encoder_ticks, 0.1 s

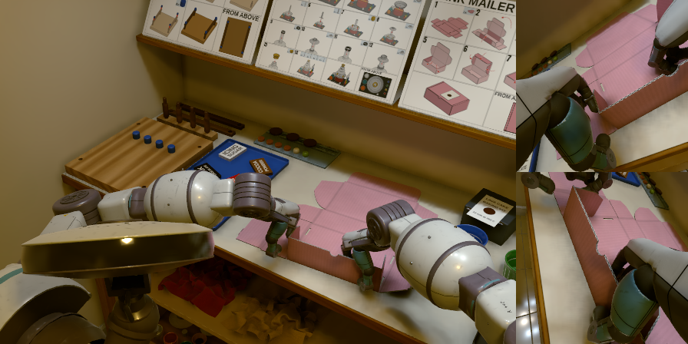R joints 136 46 -106 103 89 -52 10, 765 -125 826, -10 -11 -99, 67 72 -15, 26, tips 24 26 133, 25 91 135, 8 54 93. L joints 104 38 -64 117 44 -98 70, 734 70 865, -1 -1 -100, -100 -7 1, 26, tips 24 -26 133, 25 -90 135, 8 -54 93. Torso joints 281. Base. Camera -223 -468 1852, 69 44 -57, 54 -84 0
3590,2575,842,3217,3066,1457,2164,26,24,26,133,25,91,135,8,54,93,3229,2477,1322,3384,2544,935,2844,26,24,-26,133,25,-90,135,8,-54,93,281,0,0,2048

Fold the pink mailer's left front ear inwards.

3581,2555,833,3192,3086,1435,2130,29,14,31,130,22,104,142,8,54,92,3238,2442,1318,3365,2538,922,2849,26,24,-26,133,25,-91,135,8,-54,93,280,0,0,2048
